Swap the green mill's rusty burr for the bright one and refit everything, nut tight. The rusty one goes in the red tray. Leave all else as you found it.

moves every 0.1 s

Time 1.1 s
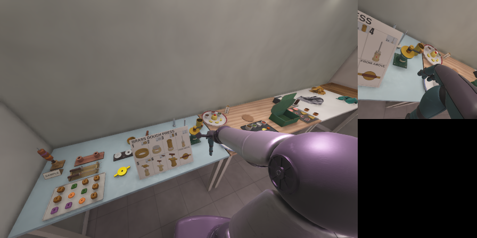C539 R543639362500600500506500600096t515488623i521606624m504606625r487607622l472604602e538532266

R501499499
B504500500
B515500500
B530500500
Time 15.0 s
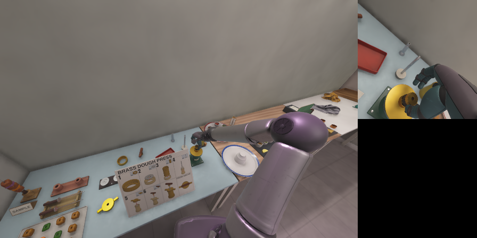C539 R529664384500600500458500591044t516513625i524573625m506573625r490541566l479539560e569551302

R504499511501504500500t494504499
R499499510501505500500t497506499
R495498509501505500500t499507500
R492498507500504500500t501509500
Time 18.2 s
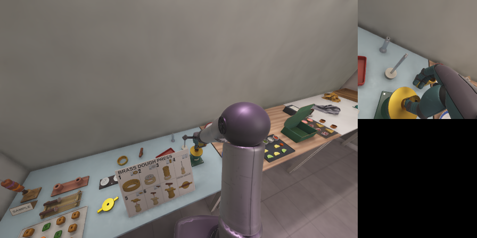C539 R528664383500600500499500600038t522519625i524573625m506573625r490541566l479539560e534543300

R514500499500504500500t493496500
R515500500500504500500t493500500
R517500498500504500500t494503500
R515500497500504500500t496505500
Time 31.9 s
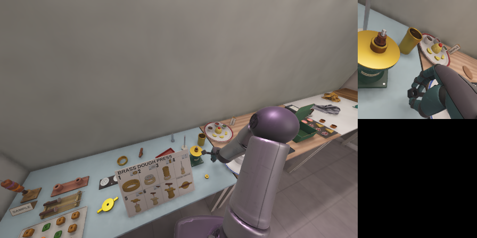C539 R559687368500600500520500598019t515530624i524564626m506563625r490542556l478542551e560553309

R505542497
R502531498
R501520499
R500513499
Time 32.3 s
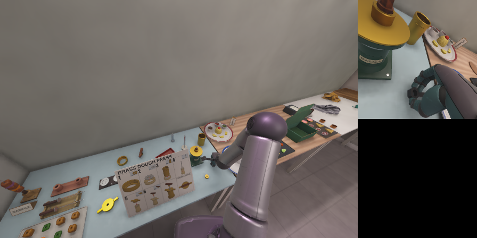C539 R560700368500600500520500598019t516529624i524564626m506563624r490542556l478542551e565563318

R500508498
hold
hold
Ri497482493m500488496r500501500
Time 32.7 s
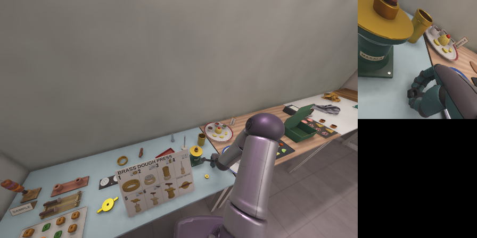C539 R560701367500600500520500598019t516529624i524564626m505562623r490542556l478542551e566564319

hold
Rt503528489i497484494m500490496
Rt501512497i499493498m500496499
Rt500499500i501501500m499500500r500499500
R500500499t500497500i501503500m499503500
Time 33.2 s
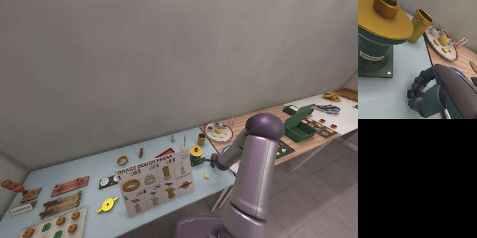C539 R560702367500600500520500598022t516527624i524565626m506563624r490542556l478542551e566564319

R500498499t500496500i501505500m500505500
R500494499t500492500i500510500m500511501r500498502l500499503
R500489500m501509501r500498506
R498479500501498500500t499496500i499504500m501505501r500499506l501498506
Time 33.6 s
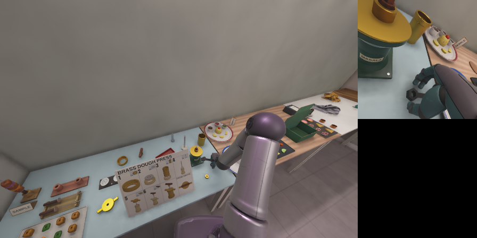C539 R560699367500600500520500598039t516520624i524574626m506574625r490540560l478541554e565563318

R495468501501497500500
R488457503500493500500r500500502l500500503
R480450507500489500500r500500502l500500502
R473447509500485500500r500500502
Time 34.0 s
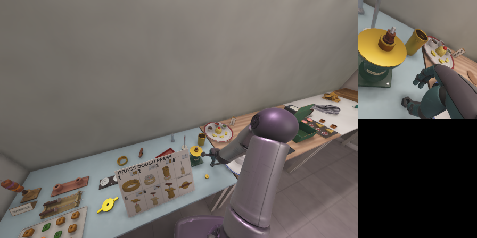C539 R555685369500600500511500599040t515519624i523574626m506574625r490540564l478540558e561553310

R469447511500482500500r500500502
R466448511500481500500r500500502l501500501
R465449512500480500500
R464451513500479500500
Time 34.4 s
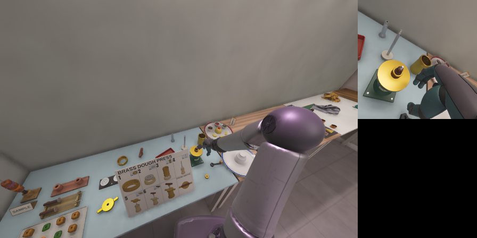C539 R543667374500600500487500599040t515519624i523574626m506574625r490540566l479539559e558544297

R464456513500479501500
R466468512500480501500
R469482510500483501500
R477504507500487500500
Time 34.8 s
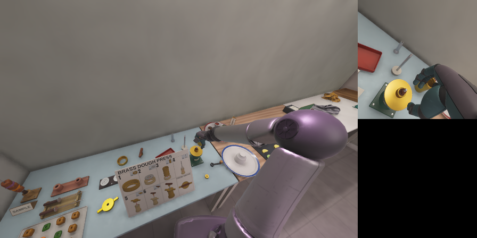C539 R532656378500600500465500594040t515519624i523574626m506574625r490540566l479539559e561542292

R485523505500492500500
R493536502
R498540500
R500533498
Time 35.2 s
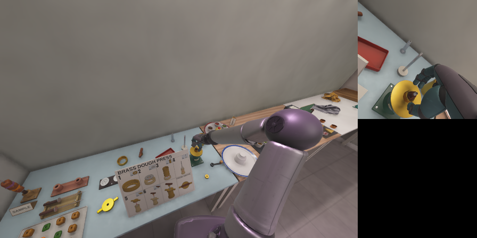C539 R529668379500600500460500592040t515519624i523574626m506574625r490540566l479539559e564548301

R501524498
R500513499
hold
hold
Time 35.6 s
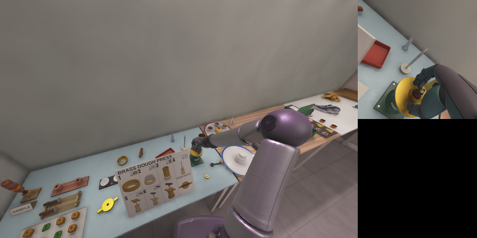C539 R529673379500600500460500592039t515519624i523574626m506574625r490540566l479539559e565551306

hold
Rt500503500i500496500m500497500
Rt500505500i500494500m500495500
hold
Rt500504500i500494500m500495500
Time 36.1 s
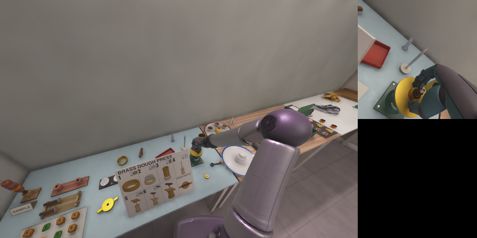C539 R529673379500600500460500592030t515524624i523568626m506569625r490540566l479539559e564551306

Rt500504500i500494500m500496500
Rt500504500i500494500m500495500
Rt500504500i500494499m500495500
Rt500499500i500499499m500495500
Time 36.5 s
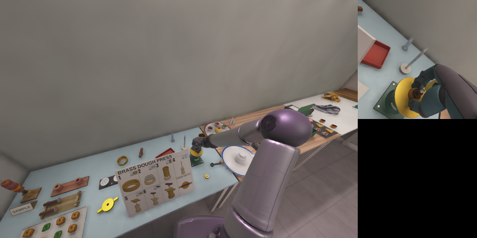C539 R529673379500600500460500592023t515525625i524564626m507564626r490540566l479539559e564551305

Rt500503499i500497499m500499500
Rt501515496i499492498m499495498r500500498l500500499
Rt502525492i498487496m499491495r500500497l500500497
Rt502521494i498489497m500492496
Ri498489496m500492496r500500497l501500497
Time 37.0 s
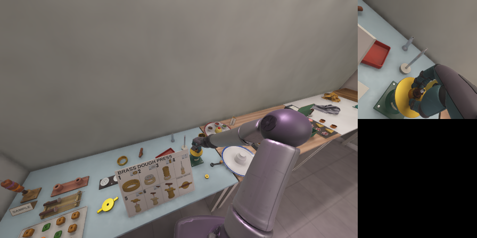C539 R529673379500600500460500592020t515528624i524563625m506563625r490540563l479540557e564551306

R500495499m500492497r500500497
R500489499l501501498
R501477499i498489497r500500497l500500498
R501466499
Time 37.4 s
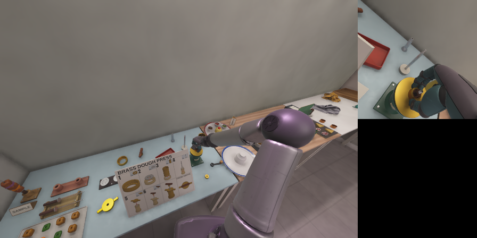C539 R529670379500600500460500592020t515528624i524562625m506563625r490540560l479540554e564550303

R502457498t503521493i498488496m500491496r500501497l500500498
R502454497t503524492i498486495m500490495l500501498
R509463491500501500500t503526491i497485495m499488495r500501498
R518477482500502500500t503527490i497484494m499488495r500501498l500501499
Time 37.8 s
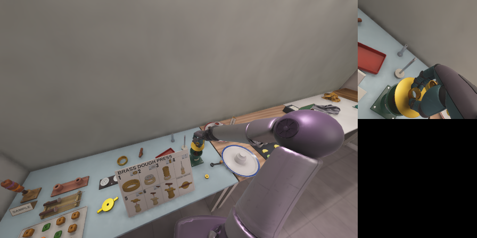C539 R530656378500600500461500592019t515528624i524562626m506563625r490541557l479541552e563543293

R529499472500503500500l500501499
R536517466500504500500r500501499
R539532463500505501500
R539540462499505501500
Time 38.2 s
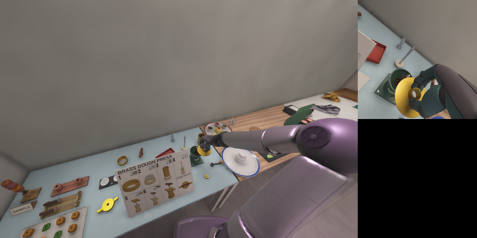C539 R541659368500600501465500594019t515528624i524562626m506563625r490542556l478542551e570543285

R538544462499505500500
R537545463500504500500
R535547465500504500500
R535548466500504500500
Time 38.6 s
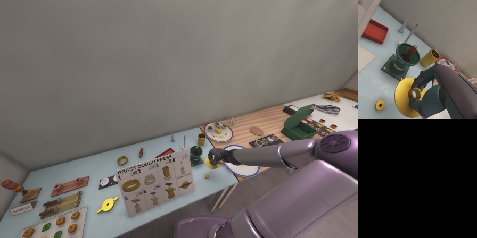C539 R554675355499600500470500595019t515528624i524562626m506563625r490542556l478542551e585551284

R531548469500504500500
R527547473500504499500
R519541481
R511534488
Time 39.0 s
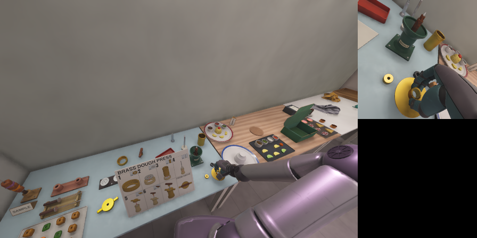C539 R564692346500600500475500597019t515528624i524562626m506563625r490542556l478542551e598563285

R504524495
R501516498
R499508499500500500500
hold
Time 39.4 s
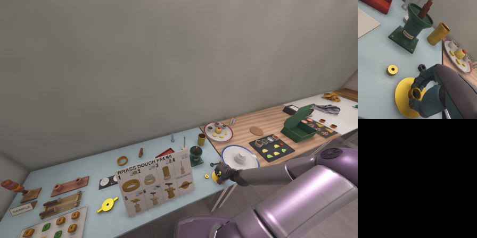C539 R565699345500600500475500597019t515528624i524562626m506563625r490542556l478542551e602569288

hold
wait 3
R498500500
hold
hold
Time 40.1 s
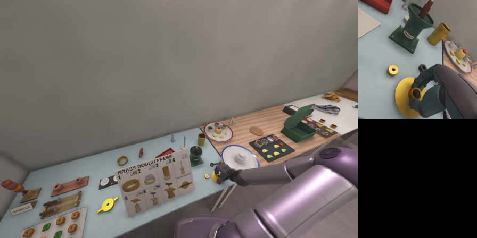C539 R564699345500600500475500597019t515528624i524562626m506563625r490542556l478542551e602570289

hold
Rt502523492i498487495m500490496r499501500
Rt501510497i499494498m500496498r500501500
R500499499t500499500i500501500m500501500r500499500
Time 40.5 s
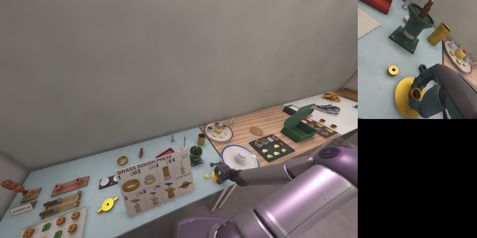C539 R564699345500600500475500597020t515527624i524562625m506563625r490543556l478542551e602570289

R500497499t500497500i500503500m500503500r500499500
R500493499500499500500t500496500i500505500m500505500
R499487500t500493500i500510500m500508500r500500503l500499503
R497477501500499500500t500495500i499508500r500499504
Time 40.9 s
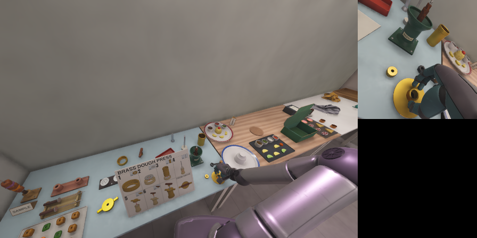C539 R564697345500600500474500597034t515521624i524571626m506570625r490541558l478541553e601568287

R494467504500497500500t500498500i499504500r500501505l501498506
R487457511500494500500r500499505
R480452519500491500500r500499505l500500503
R473450525500488500500l500500502
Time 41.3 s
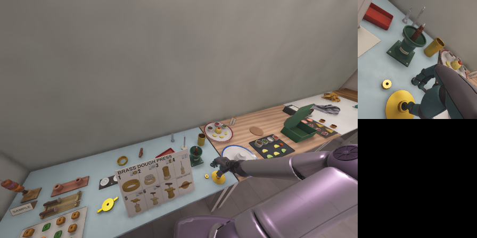C539 R560682350500600500467500594037t515521624i524573626m506572625r490540564l478540558e594558282

R469451528500486500500r500500502l500500502
R468453529500485500500
R467454530500485501500r500500501
R466455531500484501500
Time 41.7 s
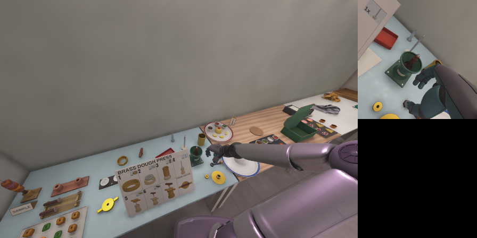C539 R549666360500600500451500587037t515521624i524573626m506572625r490540566l478539559e588552280

R466456532500484501500e492498508
R464460533501483500500e493501516
R463466534501483500500
R465482532500484500500
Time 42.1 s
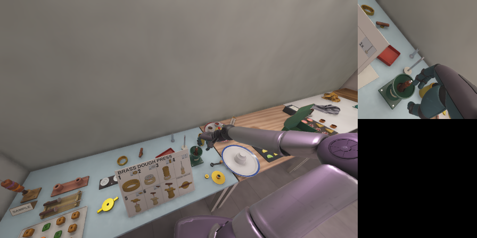C539 R536652372500600500434500575037t515521624i524573626m506572625r490540566l478539559e586552284

R470499528500486501500
R479522519500490501500
R487537511501494500500
R494545504
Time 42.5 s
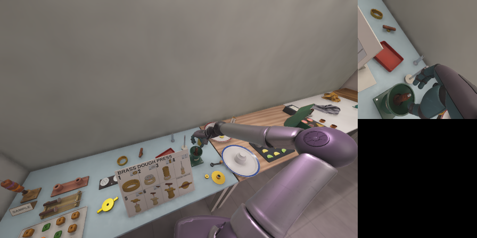C539 R529660379500600500425500567037t515521624i524573626m506572625r490540566l478539559e587559297

R497543501501499500500
R500533499
R501522499
R500511499500500500500
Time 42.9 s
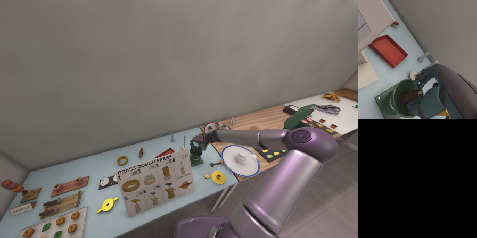C539 R529671379500600500425500566037t515521624i524573626m506572625r490540566l478539559e588565303

hold
hold
hold
Rt500504500i500495500m500496500
hold
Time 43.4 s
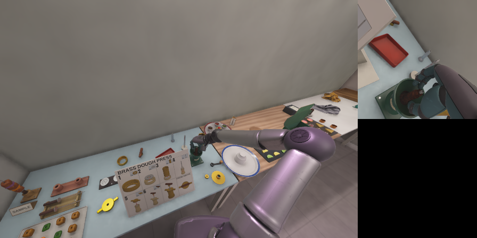C539 R529672379500600500425500566033t515523624i524570626m506570625r490540566l478539559e588566304

Rt500504500i500494500m500496500
Rt500503500i500494500m500496500
Rt500503501i500494500m500496501
Rt500503500i500494499m500496500
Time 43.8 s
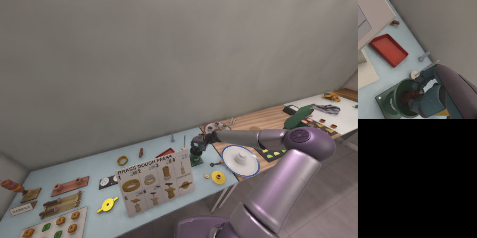C539 R529672379500600500425500566022t515527625i524563626m506565626r490540566l478539559e588566304

Rt500504500i500494500m500495500
Rt500505500i500495500m500495500
Ri500496500m500495500
Rt500499500i500494500m500495500
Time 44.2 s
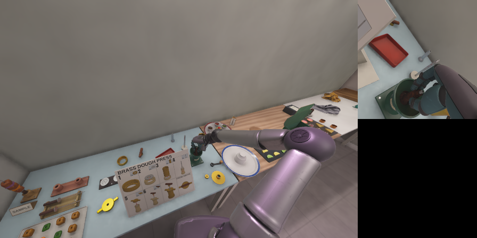C539 R529672379500600500425500566014t515530625i524558626m506560626r490540566l478539559e588566304

Ri500499500m500495500
Rt500506499i499498499m500498499
Rt501516496i498494497m500495497r500500498l501500498
Rt501519495i498492497m500493496r500500497
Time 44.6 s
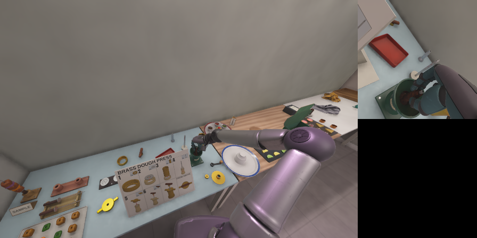C539 R529672379500600500425500566011t515531624i524556625m506558625r490540565l479539558e588566304

R500498499l501500497
R500494499i498491497m499492496r500500497
R500487499r500500497l500500498
R500474499t502517494m500491496r500500497l500500498
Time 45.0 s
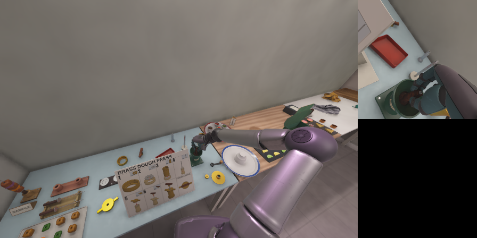C539 R529670379500600500425500566010t515532625i523556626m505558625r490540561l479539556e588565303

R500462499t502520493i498490496r500500497l500500498
R500451499t502522492i498489495m500490495r500500497l500501498
R500446499t502523492i498488495m499489494l500501498
R500444499r500501498l500501498
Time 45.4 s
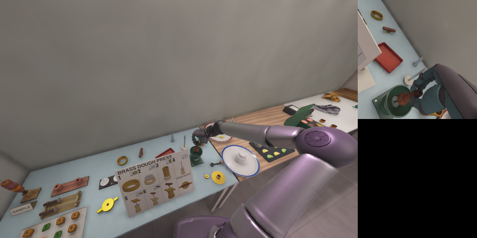C539 R529653379500600500425500566009t514532624i524555625m506558625r491540558l479540553e586558296

R497446500500498500500l500501498
R488456502500494500500
R477469504500488500500t503522492r499501499l500501499
R467488506500482500500
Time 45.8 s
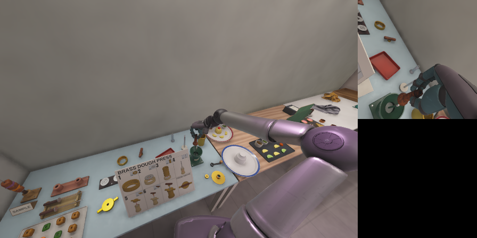C539 R524639380500600500419500559009t514532624i524555625m506558625r490541557l478542551e584554292

R460502507500479500500
R458515507500478500500r500502499
R457521507500477500500
R457525507500477500500
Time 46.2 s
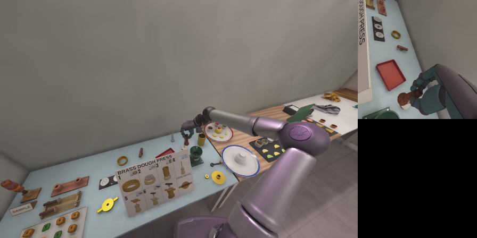C539 R509644383500600500406500535009t514532624i524555625m506558625r490543556l478542551e583562305

R457528507500477501500
R457530507500477501500
R457532507500477500500
R457534507501477500500
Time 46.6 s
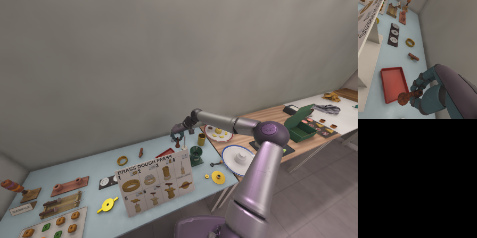C539 R494656386500600499400500508009t514532624i524555625m506558625r490543556l478542551e577575321

R458536507501478500500
R463536506500481500500
R470534505500484500500
R481527502500490500500
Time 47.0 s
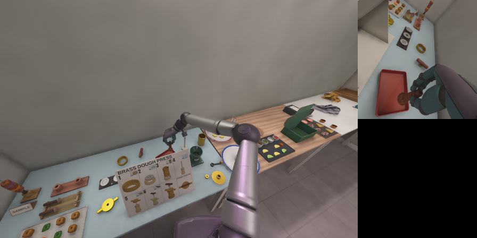C539 R481669388500600499401500485009t514532624i524555625m506558625r490543556l478542551e566588333

R490519501501494501500e491521511
R497510500e498513505
R500503499
Rt504523491m500489495
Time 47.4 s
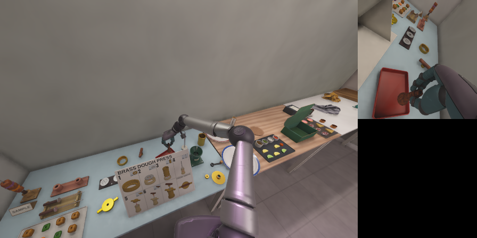C539 R480673389500600500402499482009t514532624i524555625m506558625r490543556l478542551e564594336

hold
hold
hold
hold
R501498499
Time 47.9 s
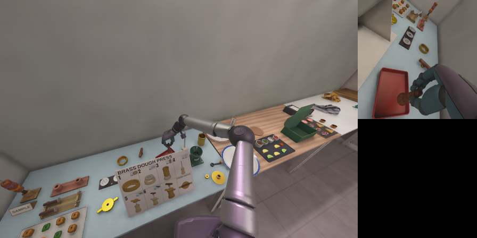C539 R480672389499600500402499482009t515533624i524556625m507558625r490543556l478542551e564594336

R502498499
hold
hold
R501498499
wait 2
R500502499
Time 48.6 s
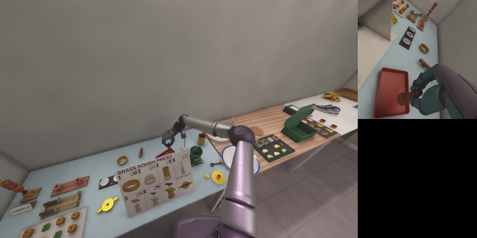C539 R480672389499600500402499482009t515533624i524556625m507558625r490543556l478542551e565593336

R500508498
R500518498
R500524498
R500525499
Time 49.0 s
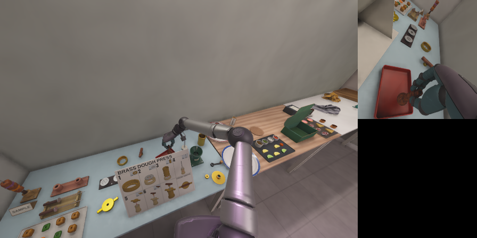C539 R480679388500600500402499482009t515533624i524556625m507558625r490543556l478542551e564596337

R500521499
R501514499
R501510499
R501505499
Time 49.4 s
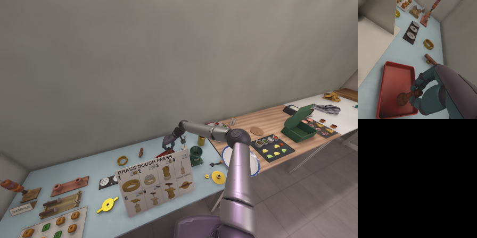C539 R480685388499600500402499482009t515533624i524556625m507558625r490543556l478542551e564600338

hold
hold
hold
R501499499t502512497i499495498m499494498
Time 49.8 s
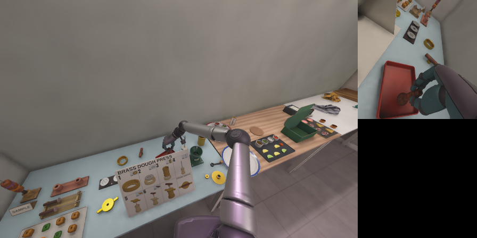C539 R480685388499600500402499482009t515533624i524556625m507559625r490543556l478542551e564600338

Rt499500500i500499500m500499500
R501498499t500498500i500502500m500502500
R501496499t500496500i500504500m500504500
R500492499500499499500t500491499i501513499m500511499r500499502l500499501
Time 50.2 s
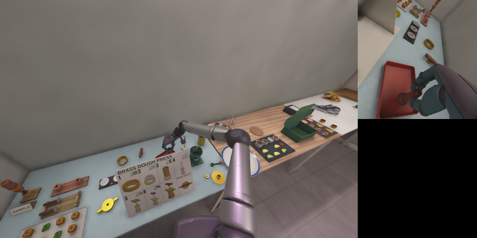C539 R480685388499600500402499482017t515529625i525559625m507562626r490543556l478542551e564600338

R500486499i499513499r500497503l501497503
R500476500500500500500t500496500i499508500m500506500r500499505l500499504
R501467503500502500500t500501500r500499503l500499503
R504465515500507500500r500500502l500501504
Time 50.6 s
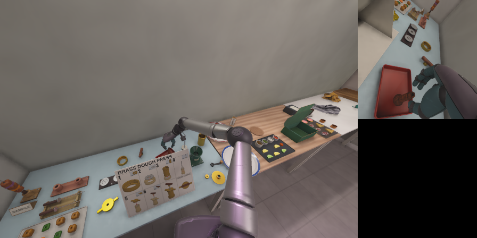C539 R480676389500600500402500483031t515524624i524570625m507570625r490541561l478540555e564596337

R505470529500512500500t500501500r500499505l501499504
R507480542500518500500l501499504
R508489549500521501500
R509496553500523500500r500500502e484512508
